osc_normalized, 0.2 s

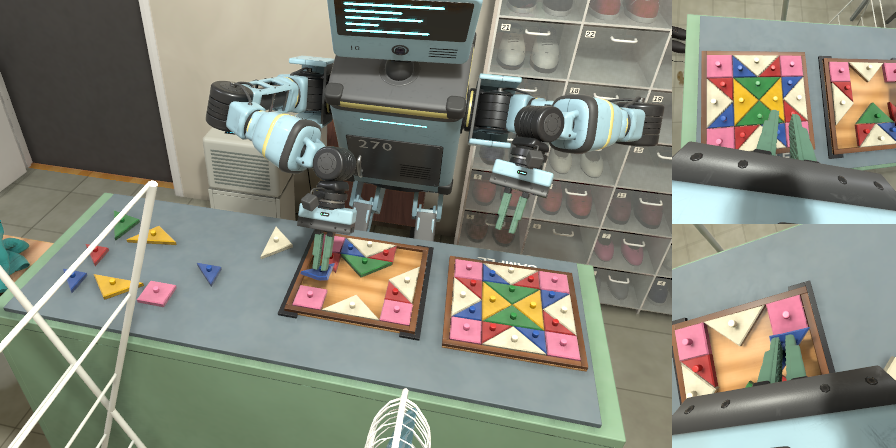R 618 -72 78, 50 -1 -87, -3 -100 -1, 7. L 524 284 175, 54 -14 -83, -24 -97 1, 15. Base. Camera 1488 163 858, -78 -18 -60, -24 97 1

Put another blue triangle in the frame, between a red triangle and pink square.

[-0.002, -0.005, -0.059, -0.006, 0.004, 0.032, 0.92, 0.000, 0.000, 0.000, 0.000, 0.000, 0.000, 0.72, 0.000, 0.000, 0.000]
